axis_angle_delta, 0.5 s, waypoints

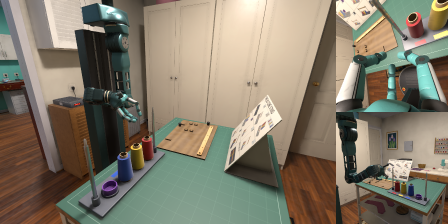R 306 -125 169, 66 29 -69, -50 -51 -70, 30, tips 0 -23 152, 21 12 153, -20 12 153. Base. Camera 838 -670 452, -50 80 -32, 85 53 0

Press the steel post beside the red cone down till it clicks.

position: 7.7 -0.1 9.1; rotation: -0.08 0.88 -0.46 33.3; gripper: 3.0; index: 0.0 0.0 0.0; middle: 0.0 0.0 0.0
base: 0.0 0.0 0.0
